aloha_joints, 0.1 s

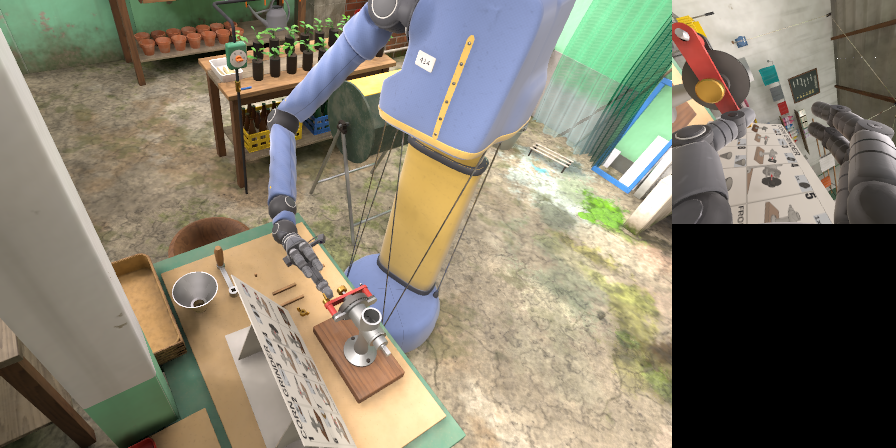R joints 22 32 -52 99 -2 26 61, 746 90 1102, 40 86 30, 23 -41 88, 73, tips 0 -50 176, 15 45 178, -15 45 178. Torso joints 918. Base. Camera 1257 466 1964, -57 -39 -72, -64 76 9
[0.381, 0.554, -0.903, 1.721, -0.036, 0.452, 1.056, 0.48, 0.000, -0.050, 0.176, 0.015, 0.045, 0.178, -0.015, 0.045, 0.178, 0.918, 0.000, 0.000, 0.000]

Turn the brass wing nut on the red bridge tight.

[0.400, 0.546, -0.896, 1.684, -0.046, 0.474, 1.066, 0.45, 0.000, -0.045, 0.176, 0.015, 0.046, 0.178, -0.015, 0.045, 0.178, 0.918, 0.000, 0.000, 0.000]
